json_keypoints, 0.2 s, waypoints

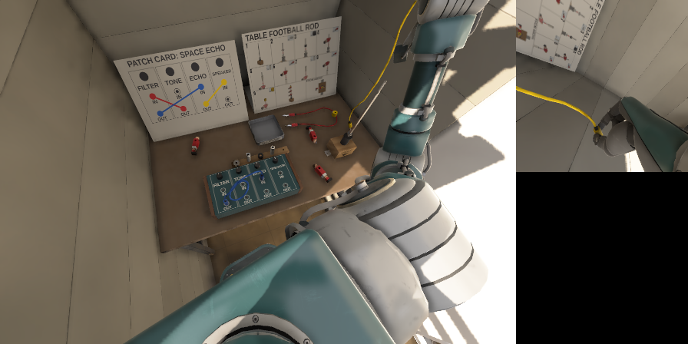R 403 -652 1216, 11 -98 -19, 99 11 -1, 1, tips 16 36 124, 16 59 125, 6 45 63, -10 43 56, -22 42 51. Head -30 63. Camera 107 -37 1398, 39 -22 -89, -50 -87 0
{"arm": {"points": [390.5, -534.9, 1238.9, 393.1, -653.2, 1216.6, 413.7, -650.9, 1216.4], "thumb": [15.8, 36.2, 124.1], "index": [15.7, 59.0, 124.9], "middle": [6.4, 44.9, 62.8], "ring": [-10.3, 42.7, 56.3], "little": [-21.8, 41.6, 50.8]}, "head": [-0.522, 1.098]}

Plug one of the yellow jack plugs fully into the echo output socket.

{"arm": {"points": [370.9, -538.1, 1270.4, 392.9, -653.2, 1242.8, 412.6, -647.6, 1242.7], "thumb": [16.8, 52.2, 119.1], "index": [18.7, 43.0, 118.9], "middle": [6.4, 45.0, 62.8], "ring": [-10.3, 43.7, 55.3], "little": [-21.4, 41.6, 50.7]}}
